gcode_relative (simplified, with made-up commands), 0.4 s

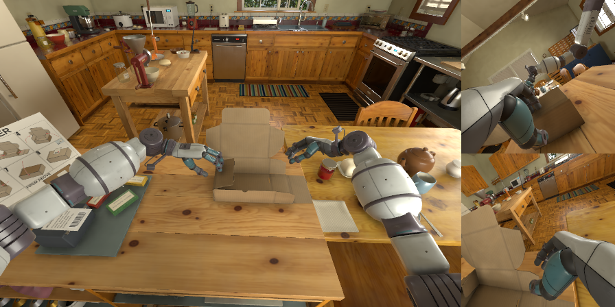R 819 -156 83, -22 77 -60, 97 11 -22, 35, tips 22 30 153, 30 85 154, 6 86 154. L 690 171 82, 8 -54 -84, -11 83 -55, 51, tips 21 -22 153, 30 -94 155, 6 -94 155. Base. Head 9 41. Camera 164 12 647, 74 11 -66, 15 -99 0

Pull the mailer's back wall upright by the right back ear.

T1 G91 G1 X-4.2 Y28.7 Z-23.9 A0.0 B-0.1 C-0.5 S35.0
T2 G91 G1 X-0.3 Y0.1 Z0.1 A0.0 B0.0 C0.0 S50.8
T2 M100 (middle) 0.0 0.1 -1.0
